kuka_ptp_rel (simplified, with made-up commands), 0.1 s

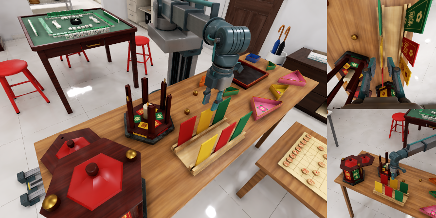R joints -78 97 201 181 0 -97 -115, 226 818 185, 0 0 -100, -22 98 0, 30. Torso joints 605. Base. Camera 574 1157 577, -31 -65 -69, -92 39 5

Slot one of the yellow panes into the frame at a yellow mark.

PTP_REL {A1 0.18, A2 -0.46, A3 -1.8, A4 -1.8, A5 0.66, A6 1.20, A7 -0.11}
